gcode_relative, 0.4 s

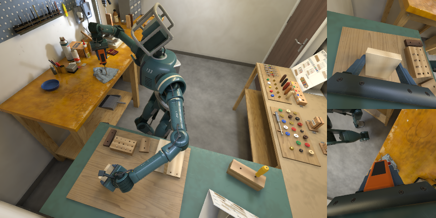R 330 -319 341, -1 -1 -100, 100 0 -1, 42. L 521 429 110, 32 -63 -71, -82 -56 13, 81. Base. Camera 446 820 978, -34 -58 -74, -89 45 5

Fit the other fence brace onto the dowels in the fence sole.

T1 G91 G1 X0.0 Y0.0 Z0.0 A0.0 B0.0 C0.0 S31.8
T2 G91 G1 X41.4 Y-69.7 Z-5.3 A-12.7 B-15.5 C-7.4 S71.5
